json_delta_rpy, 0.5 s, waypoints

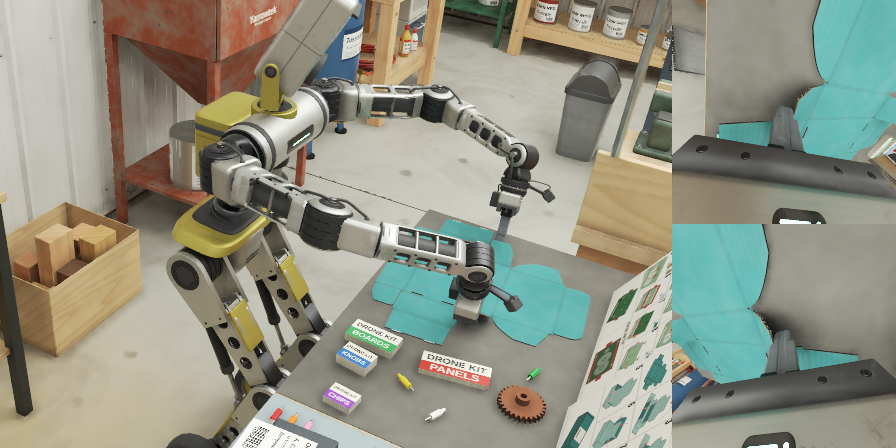R 591 -115 27, -4 40 -92, 9 -91 -40, 0. L 558 213 26, 4 -39 -92, 9 -92 39, 0. Base. Camera 842 -1420 1020, -34 78 -53, 89 45 9

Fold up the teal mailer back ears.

{"right": {"position": {"x": -4.1, "y": 39.0, "z": 22.7}, "rotation": {"roll": 2.8, "pitch": 0.2, "yaw": -0.1}}, "left": {"position": {"x": 3.2, "y": -40.0, "z": 23.2}, "rotation": {"roll": -3.3, "pitch": -0.1, "yaw": 0.1}}, "base": {"forward": -0.1, "left": 0.0, "turn_left": 0.0}}
